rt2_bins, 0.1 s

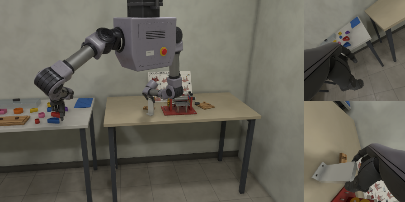R 455 -388 126, 7 -50 -87, 100 1 8, 35, tips 15 11 125, 23 79 126, 5 44 73, -11 40 65, -27 38 58. L 318 385 232, 0 0 -100, -94 34 0, 32, tips 15 -14 124, 23 -79 126, 5 -44 74, -11 -40 66, -27 -37 59. Base. Camera -1089 801 822, 74 -58 -34, -61 -79 0

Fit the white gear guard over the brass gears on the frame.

0 128 128 130 128 128 128 203 128 128 128 129 129 129 128 128 127 128 128 127 128 128 128 128 128 128 128 128 128 170 128 128 128 128 128 128 128 128 128 128 128 128 128 128 128 128 128 128
